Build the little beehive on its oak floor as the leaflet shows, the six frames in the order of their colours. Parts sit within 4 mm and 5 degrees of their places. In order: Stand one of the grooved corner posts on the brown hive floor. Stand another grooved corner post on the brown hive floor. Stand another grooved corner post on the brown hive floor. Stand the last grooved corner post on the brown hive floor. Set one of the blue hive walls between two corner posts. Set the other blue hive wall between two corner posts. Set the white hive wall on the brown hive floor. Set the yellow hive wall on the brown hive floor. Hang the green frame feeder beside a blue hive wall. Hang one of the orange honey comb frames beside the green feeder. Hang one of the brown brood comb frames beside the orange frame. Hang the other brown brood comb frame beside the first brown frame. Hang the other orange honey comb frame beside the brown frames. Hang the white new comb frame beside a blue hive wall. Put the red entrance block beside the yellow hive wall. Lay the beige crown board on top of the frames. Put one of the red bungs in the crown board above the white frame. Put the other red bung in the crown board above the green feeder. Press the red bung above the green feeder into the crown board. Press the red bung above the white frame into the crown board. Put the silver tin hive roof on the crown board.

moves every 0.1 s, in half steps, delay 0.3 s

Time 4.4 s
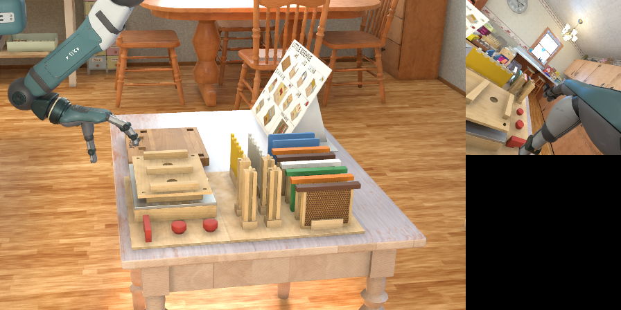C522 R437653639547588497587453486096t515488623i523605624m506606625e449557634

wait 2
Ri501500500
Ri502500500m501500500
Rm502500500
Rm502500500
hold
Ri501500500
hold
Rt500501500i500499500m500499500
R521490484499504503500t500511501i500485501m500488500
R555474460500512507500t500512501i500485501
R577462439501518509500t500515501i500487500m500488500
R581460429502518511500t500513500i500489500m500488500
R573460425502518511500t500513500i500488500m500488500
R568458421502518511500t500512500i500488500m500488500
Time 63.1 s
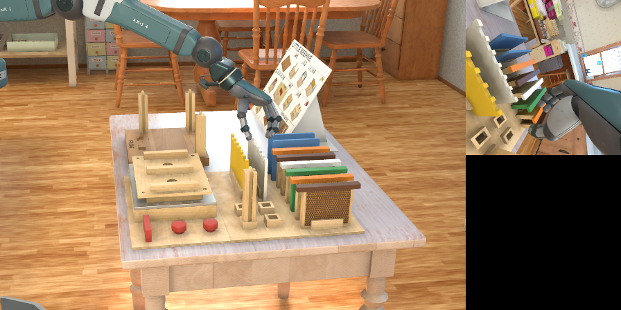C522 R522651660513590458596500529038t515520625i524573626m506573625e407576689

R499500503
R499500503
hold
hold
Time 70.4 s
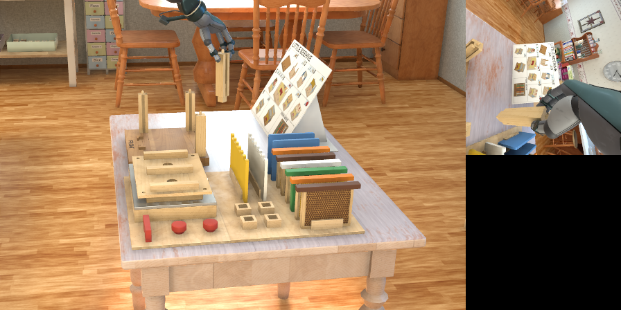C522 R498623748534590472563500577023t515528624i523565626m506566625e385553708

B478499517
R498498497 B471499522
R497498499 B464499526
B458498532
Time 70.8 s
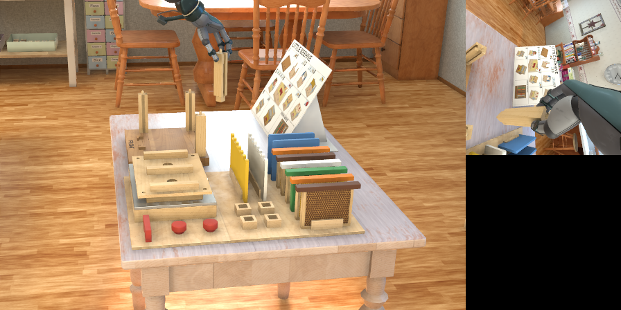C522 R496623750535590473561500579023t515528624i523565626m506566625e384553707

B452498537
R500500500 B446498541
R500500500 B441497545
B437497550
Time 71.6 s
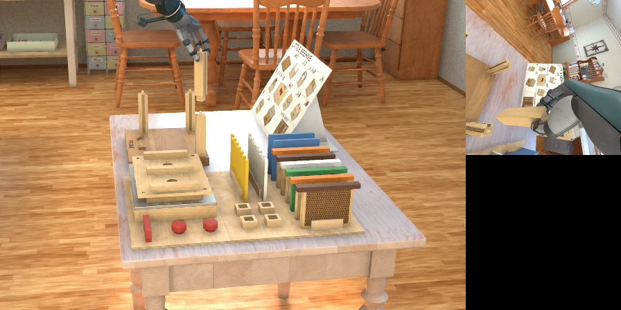C522 R482623748540590482542500591023t515528624i523565626m506566625e382553683

R500500500 B427496557
B427496559
B427496557
B428496556
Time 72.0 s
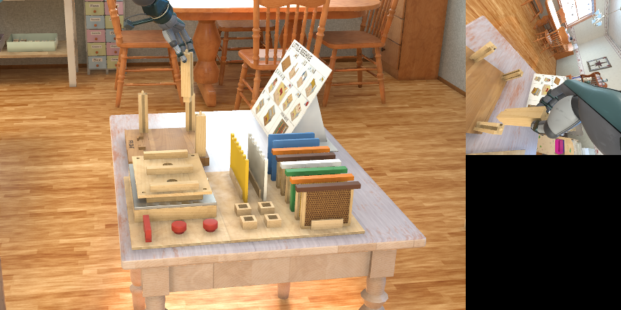C522 R471623745542590489526500597023t515528624i523565626m506566625e384553663

B431496554
B435496551
B439497548
B443497544
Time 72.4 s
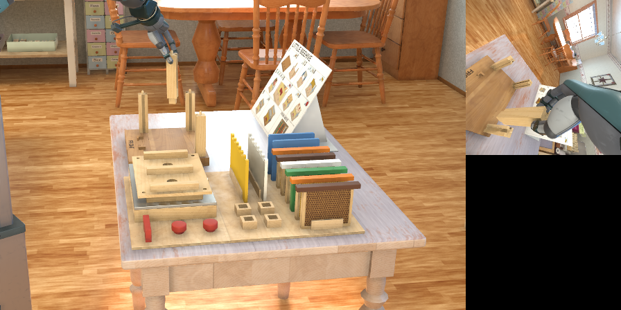C522 R461623740543590496509500600023t515528624i523565626m506566625e389553645

B448497540
B453498535
B460498528
R501500502 B466499524
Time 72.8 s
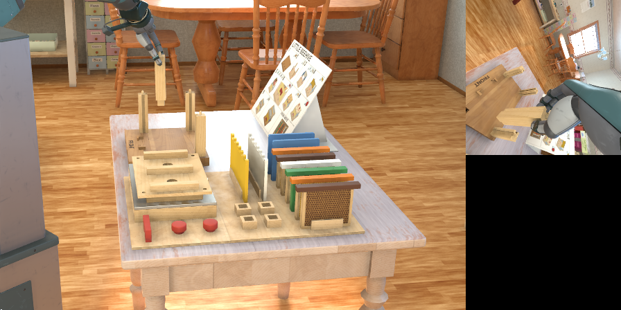C522 R453623735544590503494500600023t515528624i523565626m506566625e396553630

B473499519
R502500499 B480499512
B488499507
hold
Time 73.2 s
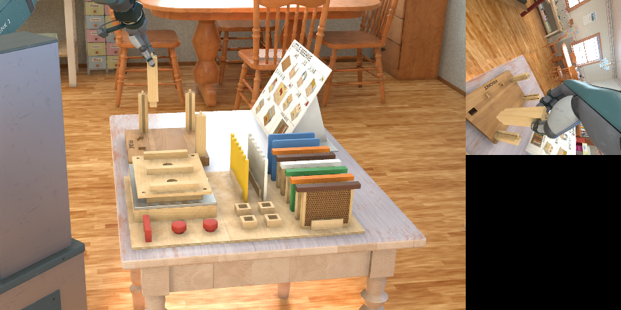C522 R449623731543590507485500599023t515528624i523565626m506566625e402553621

hold
hold
hold
hold
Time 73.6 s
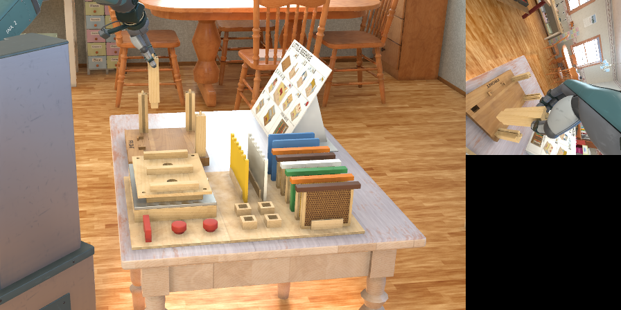C522 R451623729543590507484500599023t515528624i523565626m506566625e406553617

hold
hold
hold
hold
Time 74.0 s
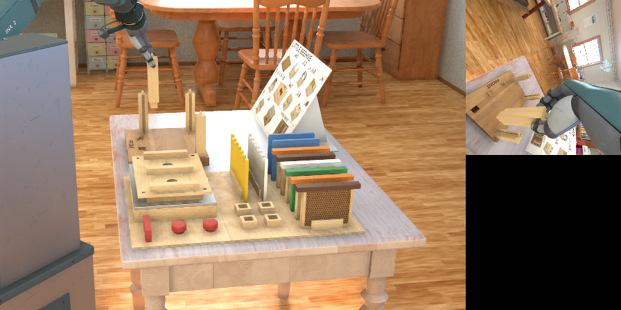C522 R450623729543590507483500599023t515528624i523565626m506566625e405553617

R492544505
R483588511501498502500
R481612512
R487608509
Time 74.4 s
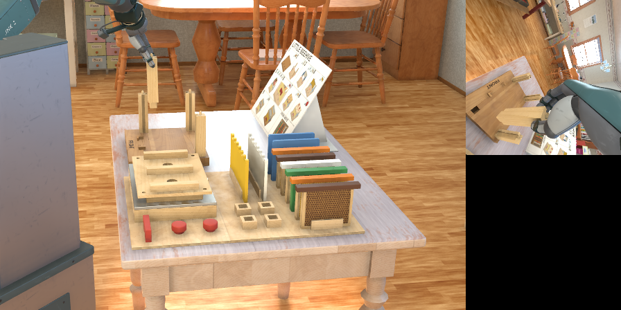C522 R449623730543590508483500599023t515528624i523565626m506566625e405553617

R491598504
R494588502
R498572501
R500556500
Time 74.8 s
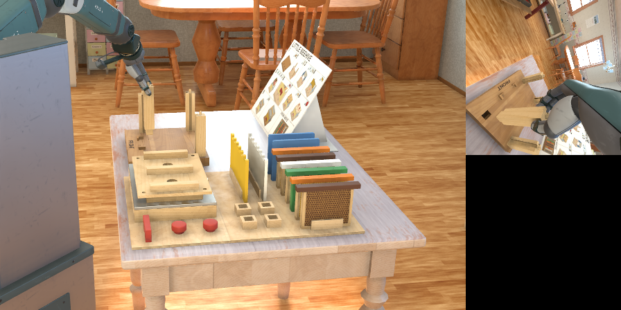C522 R446646732542590508482500598023t515528624i523565626m506566625e405562622

R499530498
hold
hold
hold
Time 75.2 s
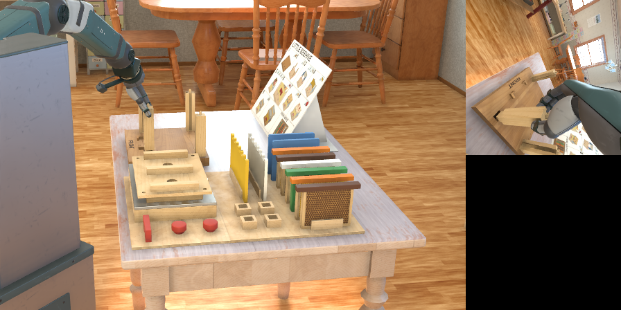C522 R446660732542590508482500598023t515528624i523565626m506566625e406572625

R500500500
R498504501
R498508501501498497500
R498510501
R498512501
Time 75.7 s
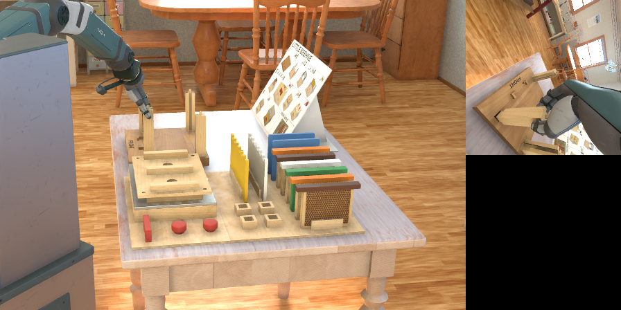C522 R446661732542590508482499598023t515528624i523565626m506566625e406572625

R500512500
R500512500
R500510500
R500510500
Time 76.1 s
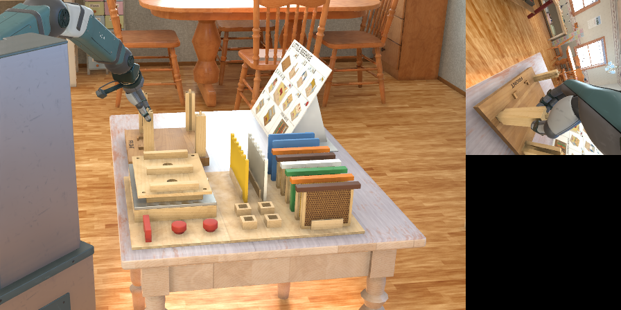C522 R446663732543590509481499598023t515528624i523565626m506566625e406574626

R500512500
R500510500
R500506500
hold
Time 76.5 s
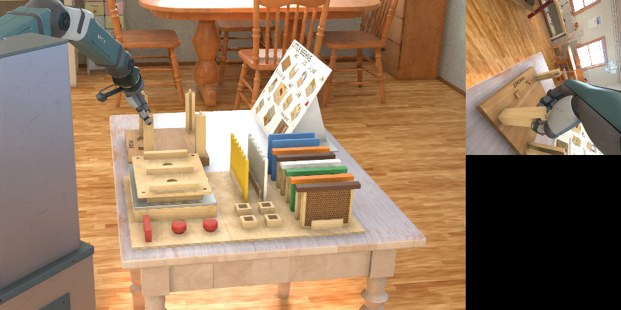C522 R446666732543590509481499598023t515528624i523565626m506566625e406576626

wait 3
Rt501514497i499492498m500493498
Rt500504499i500498499m500498499
Rt500499500i500501500m500501500
Rt500497500i500504500m500504500
Rt500495500i500506500m500505500
Rt501494500i500507500m500507500
